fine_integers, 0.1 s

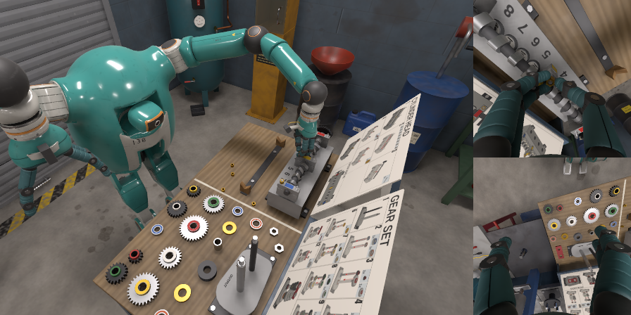R 418 -319 1205, 0 0 -100, 0 100 0, 126, tips 0 -75 146, 12 74 147, -12 74 147. L 586 337 976, -1 -1 -100, -85 53 0, 6, tips 0 13 146, 12 -10 147, -12 -10 147. Base. Camera 901 -342 1629, -49 53 -70, 73 69 1
41789,-31896,120492,2,31406,76,12610,0,-7490,14558,1151,7364,14673,-1152,7364,14674,58639,33728,97600,15170,-27399,103,617,0,1298,14563,1151,-1050,14671,-1152,-1009,14683,0,0,0

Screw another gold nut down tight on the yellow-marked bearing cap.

41798,-31903,120476,5,31408,77,12610,0,-7487,14559,1152,7360,14675,-1151,7360,14675,58674,33822,97600,11968,-28934,85,475,0,1198,14563,1152,-950,14671,-1152,-909,14683,-10,13,-1
